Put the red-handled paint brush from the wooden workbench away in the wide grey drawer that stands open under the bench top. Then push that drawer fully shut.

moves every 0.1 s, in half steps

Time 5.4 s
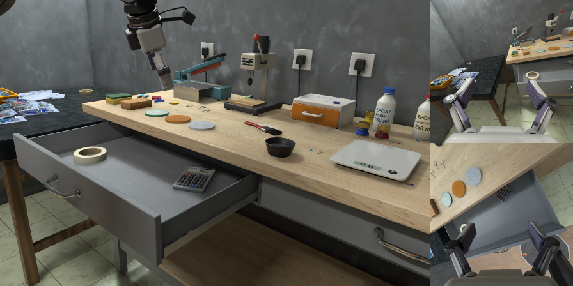C519 R467531444518590539539530413096e508449372 L287529456550507587582528451096e228455391

R502498498 L500498498
R509500503
R520504509500498498500
R542514523497492494500
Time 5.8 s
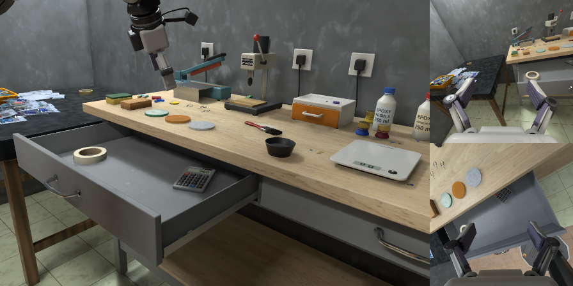C519 R469531445518590539540530413096e509451372 L287528456550507587582528451096e228455391

R568522541496486489500
R589530556496478487500
R598534562499472482500
R600536564501466480500
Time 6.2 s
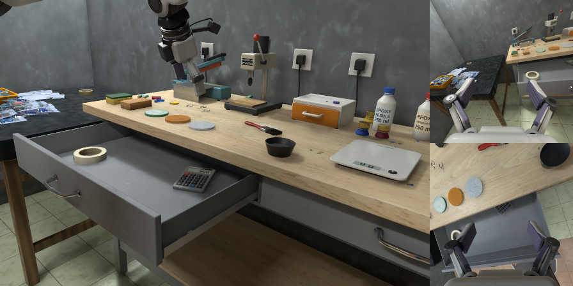C519 R485537456520589540555523420096e513462371 L287528457550507587582528451096e228455391

R600534562504464477494
R596532561508462476500
R591532560510462476490
R587532558514462475500
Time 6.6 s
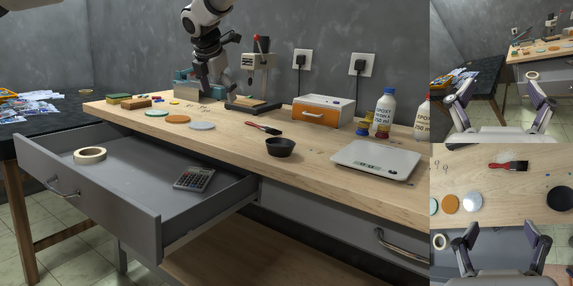C519 R503544468522585548575517436086e515469372 L287528456550507587582528451096e228455391

R585532557516464477497
R580532555519464479500
R578530554521464478496
R574530552519462479500
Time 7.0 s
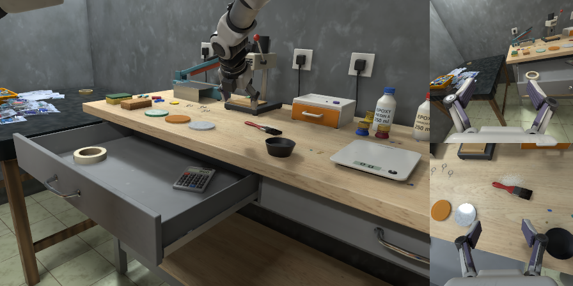C519 R518551479520576562590511457079e513469377 L287528456549507587582528451096e228455391

R573530550517462481500
R569532549513462484500
R565534548510464486500
R563536548506466489500
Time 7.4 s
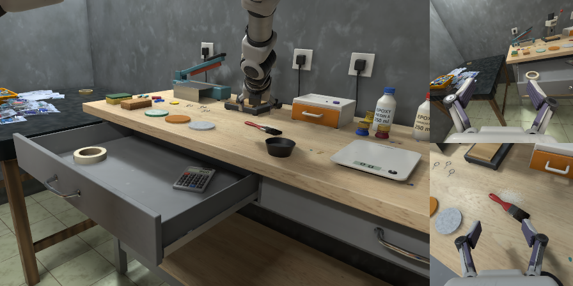C519 R531559489511569571598504481078e508468391 L287528456549507587582528451096e228455391

R559534547503470493500
R552536542499474496500
R543538539497480496500
R530538531497484496500
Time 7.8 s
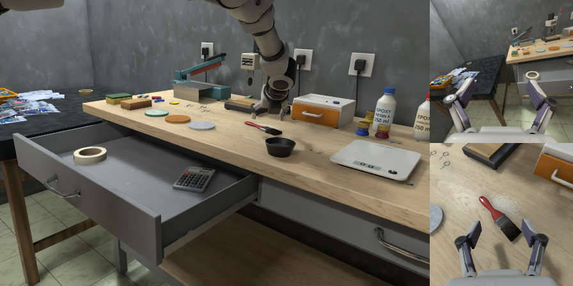C519 R541566497501570572600502497078e499480408 L287528457549507587582528451096e228455391

R517536526497488496500
R505528517499490496500
R500518510
R498508502500498498500
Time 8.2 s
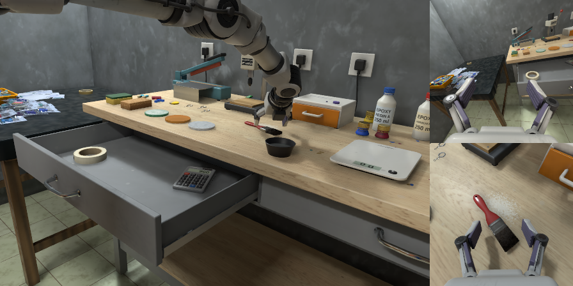C519 R543572501498571571600501503079e494494414 L287528457549507587582528451096e228455391

hold
R496498499
hold
hold
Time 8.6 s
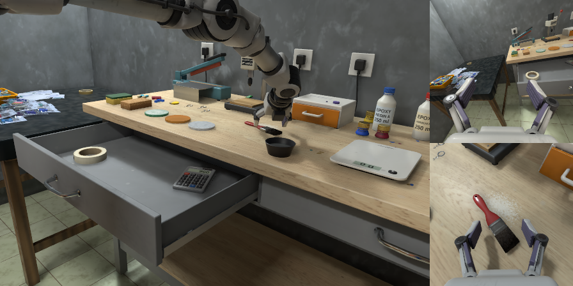C519 R543572501498571570600500503078e494496415 L287528457549507587582528451096e228455391

hold
hold
R497496494
R495494493
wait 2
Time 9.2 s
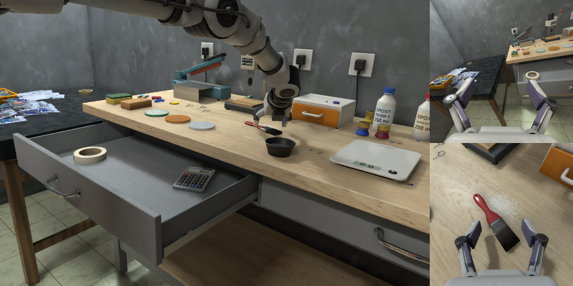C519 R543572501498571570600500503079e494494415 L287528457550507587582528451096e228455391

hold
R494490501
R489486504
R482488511502502500500
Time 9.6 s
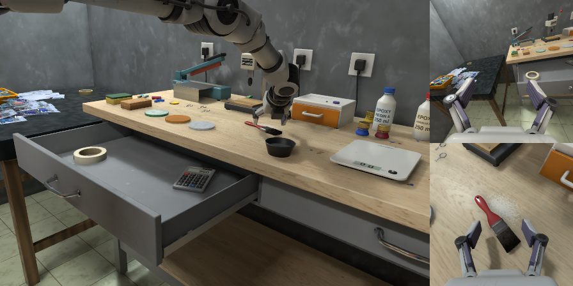C519 R542570501498571570600500503078e494493415 L287528457549507587582528451096e228455391

R476496514
R478502514
R485506509
R492504503
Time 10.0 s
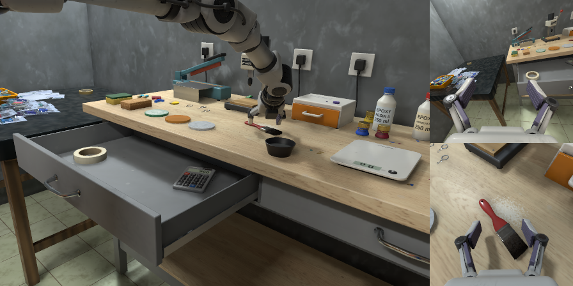C519 R539571504499571571600500502078e492492416 L287528457550507587582528451096e228455391

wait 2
R497496496
hold
R499500496
R501504494
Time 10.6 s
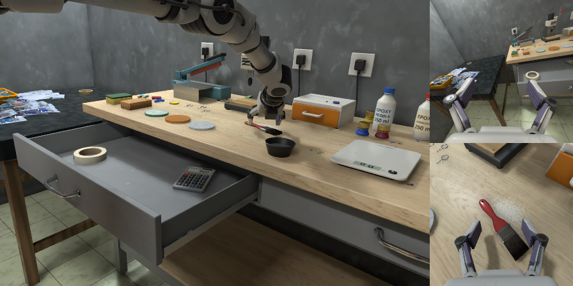C519 R539572504499570571600500502078e492493417 L287528456550507587582528451096e228455391

R503508493
R501508496
R499510496
R497510496
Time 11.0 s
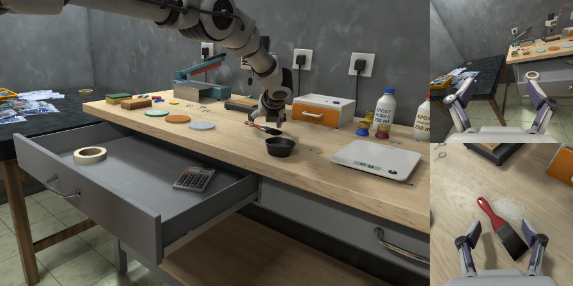C519 R539574504498571571600500502078e492496417 L287528456550507587582528451096e228455391

R497510496
R497508496
R497510496
R497508496
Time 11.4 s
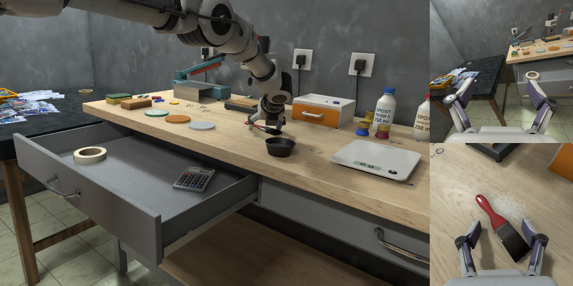C519 R539576504499570571600500502079e491499417 L287528457550507587582528451096e228455391

R497496496
hold
hold
hold
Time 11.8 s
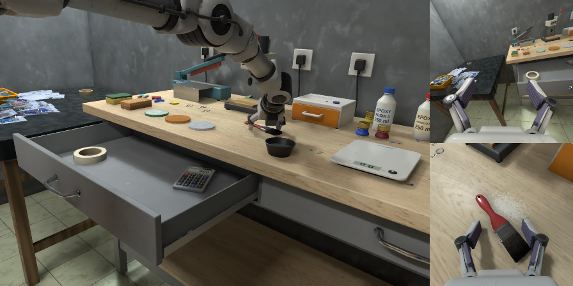C519 R539576504499570571600500502079e491498417 L287529457550507587582528451096e228455391

hold
hold
R498492498500500500487
R498486498500500500460
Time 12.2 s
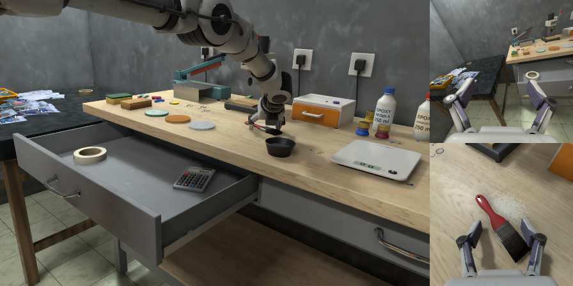C519 R539576504499570571600500502076e491498417 L287528457550507587582528451096e228455391

R497486496500500500460
R497494496500500500460
R497498496500500500462
R497496496
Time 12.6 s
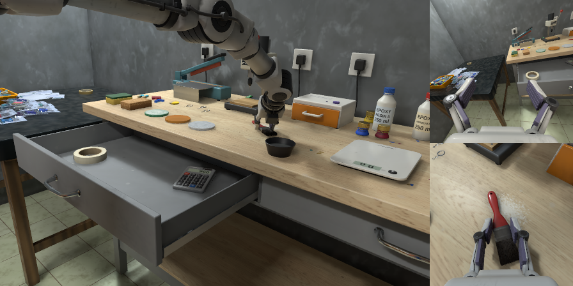C519 R539575504499571571600500502036e491497417 L287528456550507587582528451096e228455391

R497488496
R497476496
R498458498
R495446497
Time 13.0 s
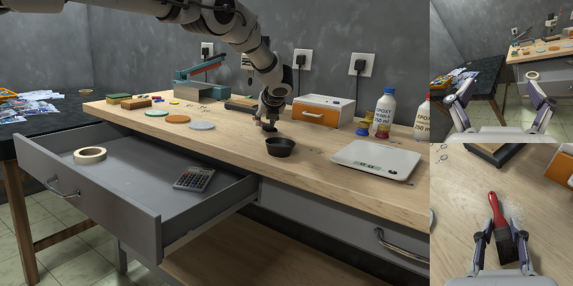C519 R539570504499570571600500502035e492493416 L287528457550507587582528451096e228455391

R497440496
R497444496
R497456496
R498468498
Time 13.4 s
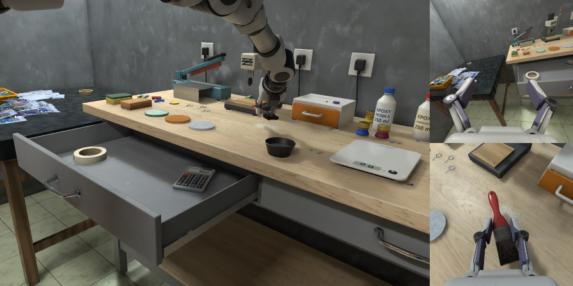C519 R539562504499570571600500502035e495483414 L287528456550507587582528451096e228455391

R497482496
hold
hold
hold
R495494495500502500500
